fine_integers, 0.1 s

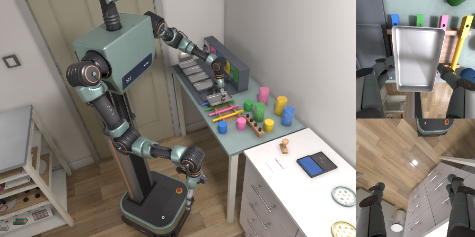R 508 -246 989, 0 0 -100, 0 100 0, 126, tips 0 -75 146, 12 74 147, -12 74 147. L 321 482 933, 1 -1 -100, 72 -69 1, 86, tips 0 54 145, 12 -49 147, -12 -49 147. Base. Camera 828 -782 1976, -42 62 -66, 87 47 -10
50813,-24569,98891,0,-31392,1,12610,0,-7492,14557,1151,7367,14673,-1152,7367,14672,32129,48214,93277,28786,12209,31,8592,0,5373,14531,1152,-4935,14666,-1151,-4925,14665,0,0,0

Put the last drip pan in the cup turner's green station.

50814,-24569,98893,0,-31396,-9,12610,0,-7487,14559,1152,7360,14675,-1151,7361,14675,28277,52318,92630,28712,12316,-99,7054,0,4501,14551,1151,-4383,14666,-1152,-4269,14665,-3,-13,-1
